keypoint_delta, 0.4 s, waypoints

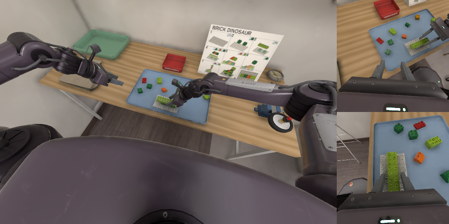R 8 582 382, -59 79 20, 32 0 95, 44. L -253 425 403, 43 82 38, 66 0 -75, 44. Camera 634, 0 89 46, 100 0 0

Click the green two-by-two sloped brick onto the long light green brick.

R547407476500501518513501513 L586537554498508462514507485
